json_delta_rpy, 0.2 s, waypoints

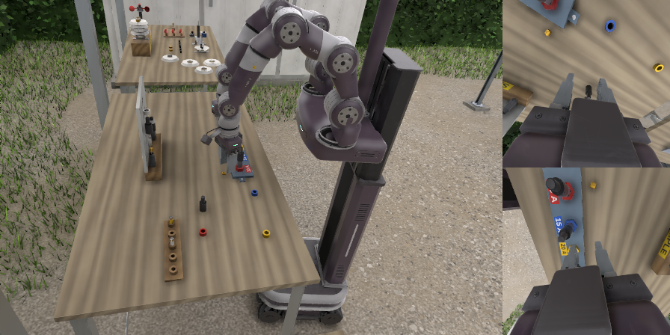R 426 -50 136, -3 6 -100, 93 36 -1, 34. L 407 188 141, -1 -1 -100, -53 85 -1, 46. Base. Camera 386 1118 815, -5 -81 -59, -100 1 8

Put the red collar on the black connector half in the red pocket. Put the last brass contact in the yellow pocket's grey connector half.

{"right": {"position": {"x": 4.1, "y": 33.3, "z": -0.9}, "rotation": {"roll": 0.6, "pitch": -0.2, "yaw": 9.0}}, "left": {"position": {"x": 16.0, "y": 48.3, "z": -18.0}, "rotation": {"roll": 0.2, "pitch": -0.4, "yaw": 6.0}}, "base": {"forward": 0.0, "left": 0.1, "turn_left": 0.0}}
